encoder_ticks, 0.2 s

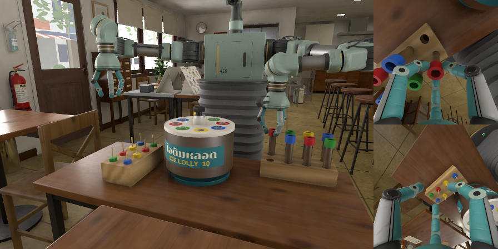R joints 101 71 -88 101 -128 125 68, 439 -439 1008, 0 1 -100, -16 99 0, 56, tips 0 -36 147, 31 18 147, -31 18 147. L joints 86 46 -98 137 -132 102 -41, 341 179 869, 0 0 -100, -19 -98 0, 29, tips 0 24 146, 19 -11 146, -19 -11 146. Torso joints 340. Base. Camera 1276 108 1129, -93 -26 -25, -27 96 -1
3193,2857,1042,3199,592,3467,2818,56,0,-36,147,31,18,147,-31,18,147,3022,2568,930,3603,542,3206,1587,29,0,24,146,19,-11,146,-19,-11,146,340,0,0,2048

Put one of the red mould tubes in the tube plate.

3193,2857,1042,3199,592,3467,2818,56,0,-36,146,32,18,147,-30,18,146,3022,2567,930,3603,542,3206,1587,11,0,14,140,3,-3,136,-3,-2,137,340,0,0,2048
